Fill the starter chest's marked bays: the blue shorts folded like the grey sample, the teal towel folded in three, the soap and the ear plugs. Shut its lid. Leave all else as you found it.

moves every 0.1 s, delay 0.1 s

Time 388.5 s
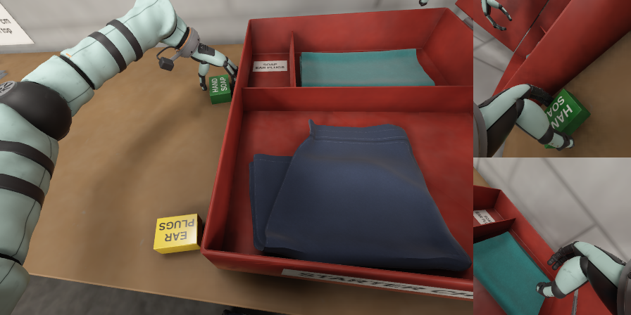C554 R582542367500600504504496600036t513515604i518563605m503564605e584513269 L483588375499600508401500488068t513501604i518421605m504420606e424547308 E517534

hold
Lt500498500i500501500
Lt500493500i500506500m500504499
hold
Lt500494500i500506500m500505500
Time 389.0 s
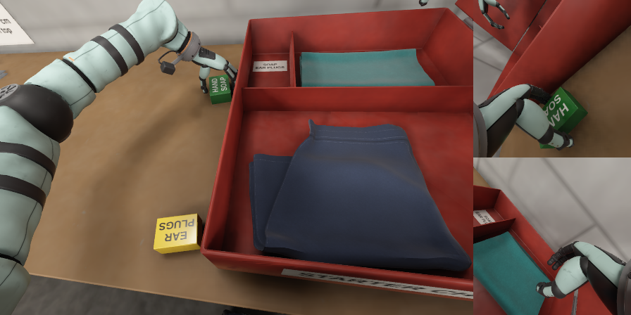C554 R582542367500600504504496600036t513515604i518563605m503564605e584513269 L483589375499600509401500488065t513499604i518422605m504421605e424547308 E517534

Lt500494500i500506500m500505500
Lt500494500i500506500m500505500
Lt500499500i500501500m500505500
Lm500505500
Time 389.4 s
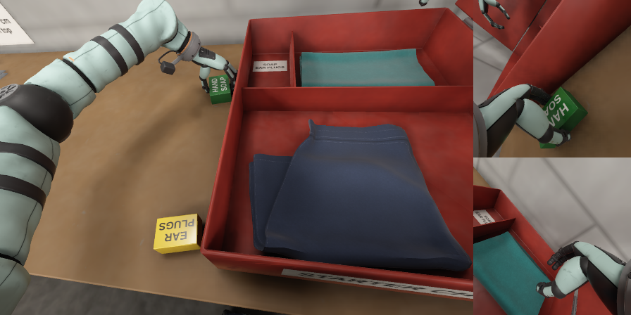C554 R582542367500600504504496600036t513515604i518563605m503564605e584513269 L483589375499600509401500488053t513494604i518428605m504428605e424547308 E517534

Lt500492500i500505500m500502500
Lt501479498i500513499m500504499
Lt502468494i499519498m500508499
Lt502468493i499520497m500509498
Li499522496m500511498
Lt502469493
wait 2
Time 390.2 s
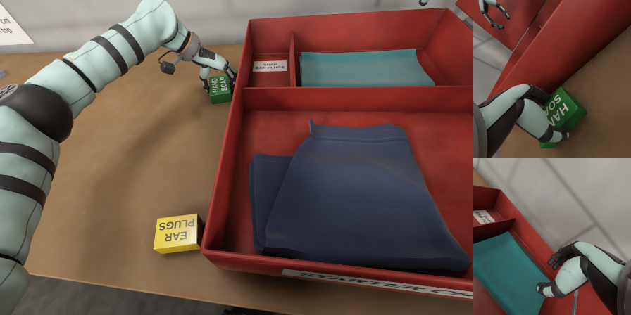C554 R582542367500600504504496600036t513515604i518563605m503564605e584513269 L483588375499600509401500488049t513491605i517430605m504429605e424547308 E517534

L500495499
L499489499
L499485498
L499485498
L499484498
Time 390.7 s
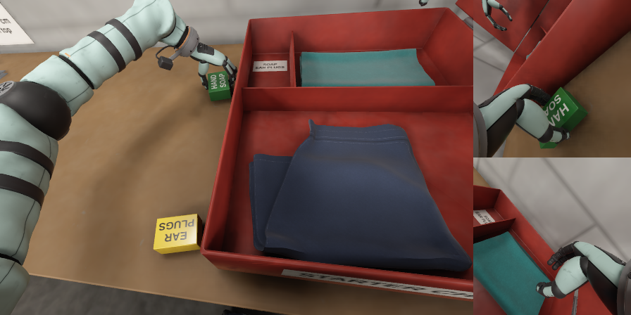C554 R582542367500600504504496600036t513515604i518563605m503564605e584513269 L483585375499600508401500488049t513491605i517430605m504429605e424545308 E517534

L499484498
L500488498
hold
hold
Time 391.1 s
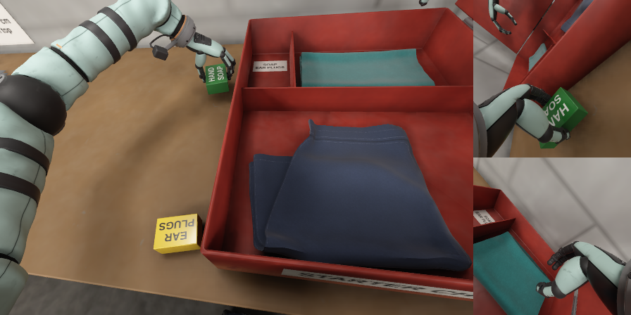C554 R582542367500600504504496600036t513515604i518563605m503564605e584513269 L483580375499600509401500488049t513491605i517430605m504429605e424543308 E517534

L500496499
L499490499
L499483498e505491501
L499475498
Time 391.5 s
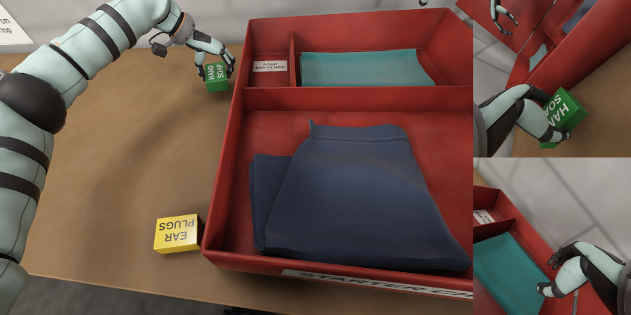C554 R582542367500600504504496600036t513515604i518563605m503564605e584513269 L482577375499600508401500488049t513491605i517430605m504429605e424540308 E517534

L499469498
L499469498
L500471498500498500500
L502473498500494500500
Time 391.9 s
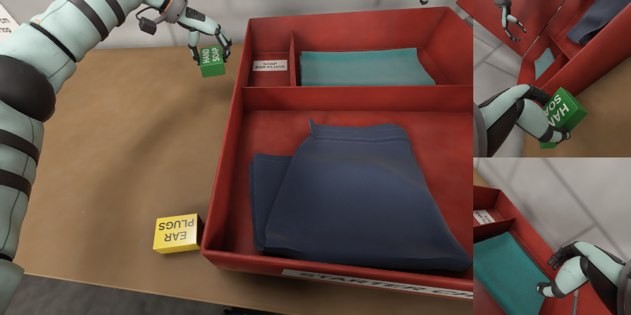C554 R582541367500600504504496600036t513515604i518563605m503564605e584513269 L482565375499600509401500487049t513491605i517430605m504429605e425534308 E517534

L505475498500490500500
L507479497500489500500
L508482497500488500500
L509486497501488500500
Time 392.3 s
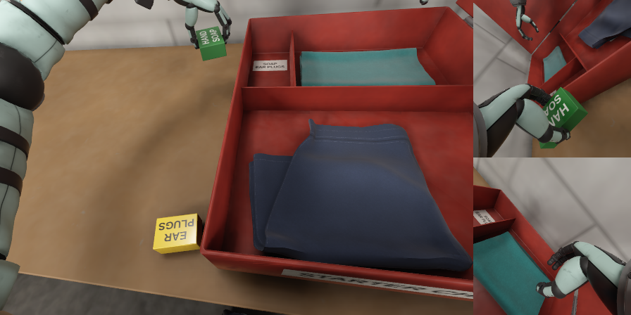C554 R582541367500600504504496600036t513515604i518563605m503564605e584513269 L484556375498600508404500473049t513491605i517430605m504429605e425529307 E517534

L509491497501488500500
L509495497500488500500
L510497497500489500500e505494500
L510496497500489500500
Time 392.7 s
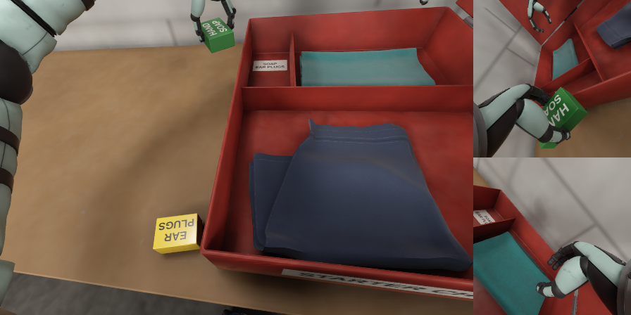C554 R582541367500600504504496600036t513515604i518563605m503564605e584513269 L487553375496600508410500457049t513491605i517430605m504429605e425527306 E517534

L510496497500488500500
L511497496500488499500
L511497496500488499500
L511497497501489500500
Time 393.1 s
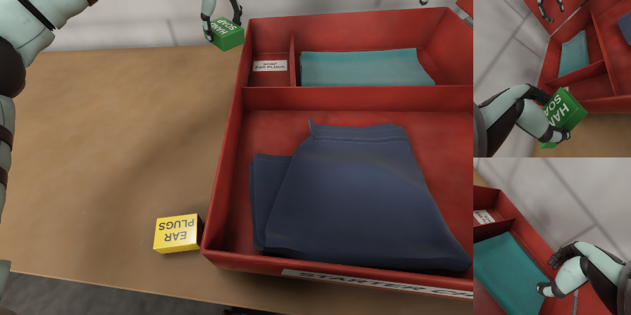C554 R582542367500600504504496600036t513515604i518563605m503564605e584513269 L492553374495600507420500440049t513491605i517430605m504429605e426523306 E517534

L511497497501489500500
L511497497500488500500
L512497497500488500500
L512497497500488500500
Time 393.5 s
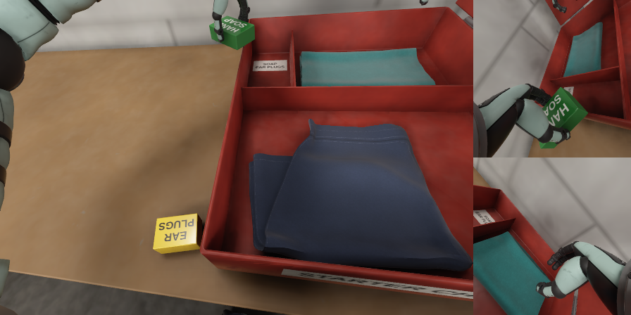C554 R582542367500600504504496600036t513515604i518563605m503564605e584513269 L497552374494600506432500426049t513491605i517430605m504429605e430521306 E517534

L512497496500488500500
L512498496500488500500
L512498497501489501500
L512498497501489501500
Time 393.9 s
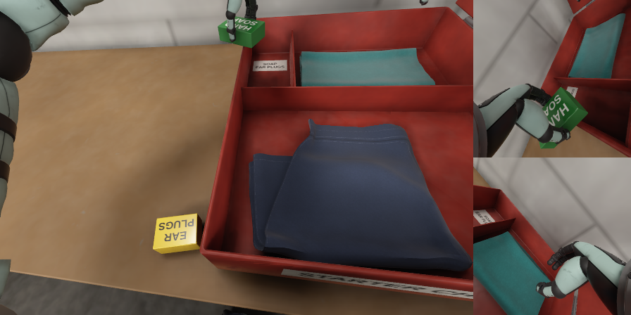C554 R582542367500600504504496600036t513515604i518563605m503564605e584513269 L503552373493600504447500415049t513491605i517430605m504429605e435518306 E517534

L513499497500488500500
L514500497500488500500
L515501496500488500500
L515503496500488500500
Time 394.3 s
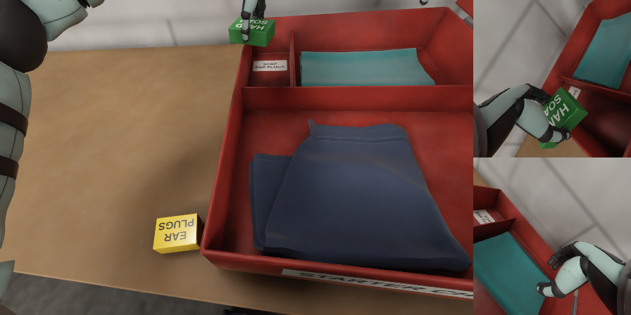C554 R582542367500600504504496600036t513515604i518563605m503564605e584513269 L509553372492600503463500407049t513491605i517430605m504429605e443516306 E517534

L515505497501489500500e525498500
L512507497501489500500
L509508497500489500500
L506514498500493500500
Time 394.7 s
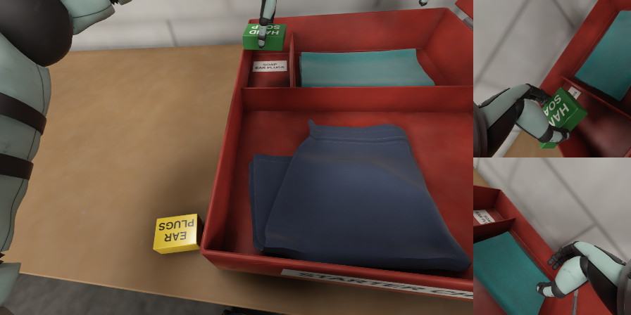C554 R582542367500600504504496600036t513515604i518563605m503564605e584513269 L514557372491600502481500402049t513491605i517430605m504429605e451515306 E517534

L503519498
L501523498
L499524499
L500520498
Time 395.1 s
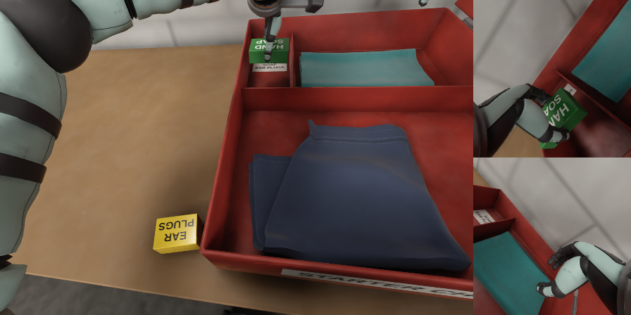C554 R582542367500600504504496600036t513515604i518563605m503564605e584513269 L516566371491600501485500401049t513491605i517430605m504429605e452520307 E517534

L500514498
L500506498
L499501498500499500500
hold
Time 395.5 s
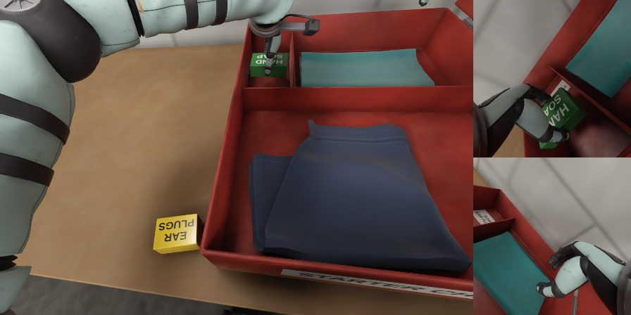C554 R582542367500600504504496600036t513515604i518563605m503564605e584513269 L516572371491600501485500401049t513491605i517430605m504429605e452521308 E517534

hold
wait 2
L500500499
L500504499
L500508498
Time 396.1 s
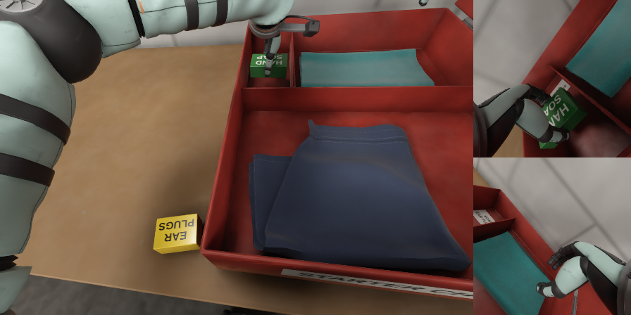C554 R582542367500600504504496600036t513515604i518563605m503564605e584513269 L516573372491600501486500401049t513491605i517430605m504429605e452522308 E517534

L500510498
L499511499
L499513499
L500514498
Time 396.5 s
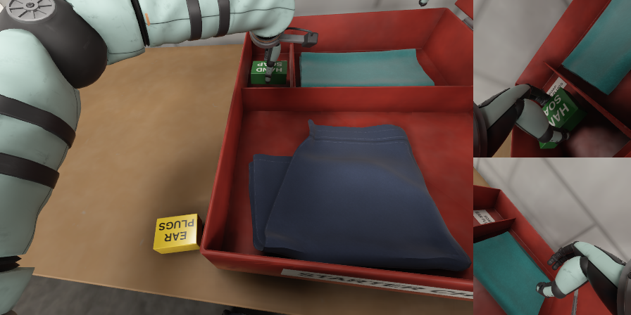C554 R582542367500600504504496600036t513515604i518563605m503564605e584513269 L516578371491600501486500401049t513491605i517430605m504429605e452525309 E517534

L500513498
L500511498
L500509498
L500507499
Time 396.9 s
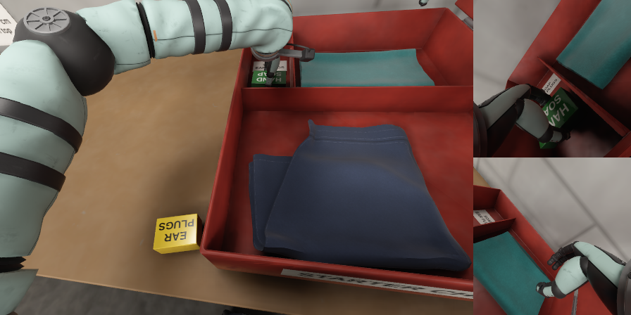C554 R582542367500600504504496600036t513515604i518563605m503564605e584513269 L516585371491600501486500401049t513491605i517430605m504429605e452528310 E517534

L499504499
hold
hold
hold
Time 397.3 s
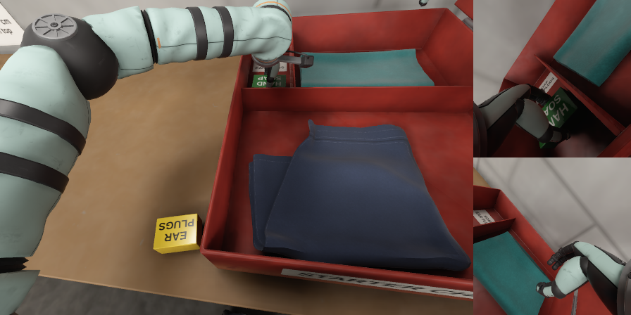C554 R582542367500600504504496600036t513515604i518563605m503564605e584513269 L516587372491600501486500401049t513491605i517430605m504429605e452529310 E517534

L500500499t502476495i500516498m500508499
Lt500492500i500506500m500503500
Lt500501500i500499500m500499500
Lt500501500i500499500m500499500
L499500498t500501500i500498500m500498500
Lt500502500i500498500m500498500
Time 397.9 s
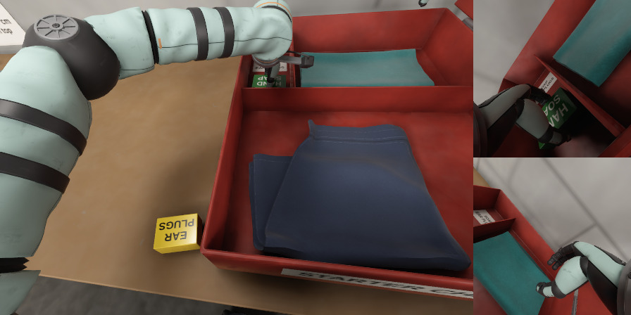C554 R582542367500600504504496600036t513515604i518563605m503564605e584513269 L516587371491600501486500401054t512494605i518427605m503427605e452529310 E517534

Lt500506500i500495500m500494500
Lt500510500i500490500m500490500
Lt500507500i500493500m500493500
Li500497500m500498500
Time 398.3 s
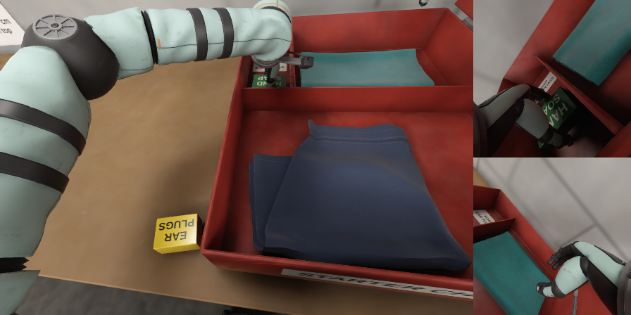C554 R582542367500600504504496600036t513515604i518563605m503564605e584513269 L516587371491600501486500401068t512501605i518420605m503420605e452529310 E517534

hold
hold
L500490499e503496498
L500481499
L499472499
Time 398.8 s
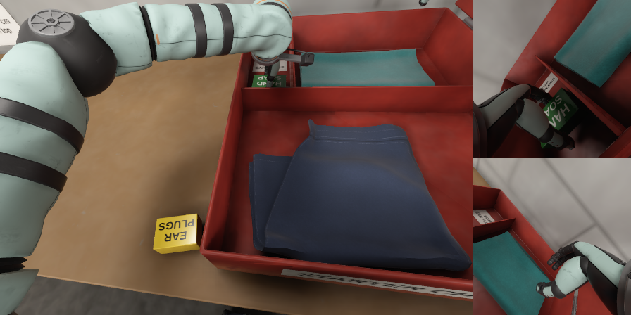C554 R582542367500600504504496600036t513515604i518563605m503564605e584513269 L516583371491600501485500401071t512503605i518419605m503419605e452526309 E517534

L499467498
L500463498
L499461499
L498461498
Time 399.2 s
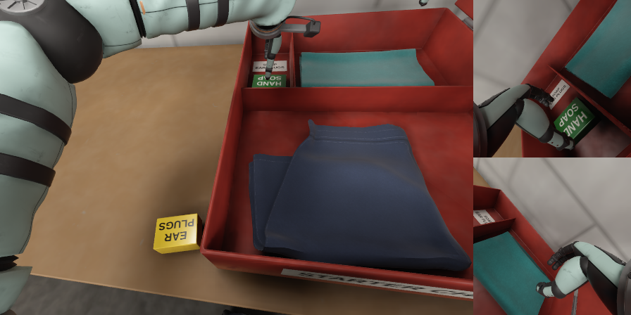C554 R582542367500600504504496600036t513515604i518563605m503564605e584513269 L516568371491600501486500401071t512503605i518419605m503419605e452520308 E517534

L497461496
L493462492
Re496505505 L489464489e493483494
L487468488e490484493
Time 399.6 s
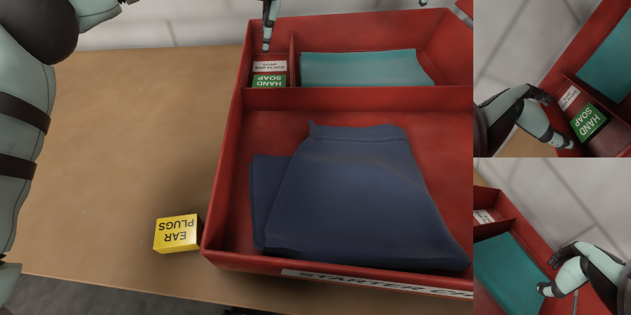C554 R582542367500600504504496600036t513515604i518563605m503564605e584513269 L513552369491600501486500401071t512503605i518419605m503419605e449512305 E517534

L487473488
L489479489
L492486492
L496492496
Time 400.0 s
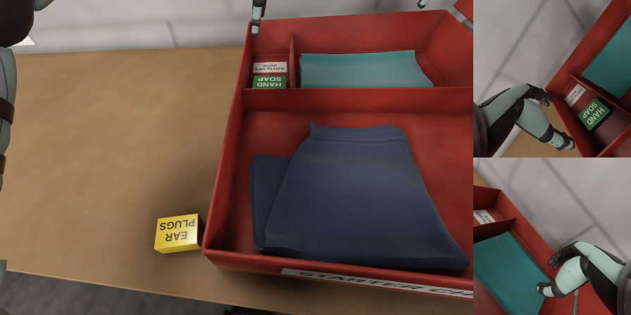C554 R582542367500600504504496600036t513515604i518563605m503564605e584513270 L509544365492600502485500401071t512503605i518419605m503419605e445508303 E517534

hold
hold
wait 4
L499499498
hold
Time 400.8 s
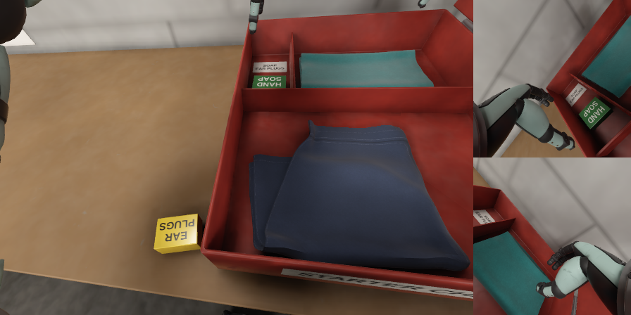C554 R582542367500600504504496600036t513515604i518563605m503564605e584513269 L509543365491600501486500401071t512503605i518419605m503419605e444507303 E517534

hold
hold
B500500504
B499499516
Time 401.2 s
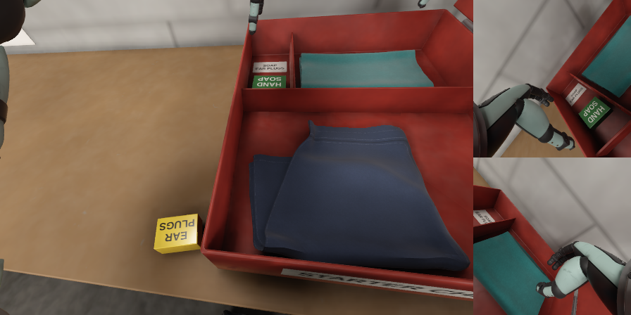C554 R582542367500600504504496600036t513515604i518563605m503564605e584513269 L509543365491600501486500401071t512503605i518419605m503419605e444507303 E517534

B499497531
L498498499 B499495546
B498494557
B497494564
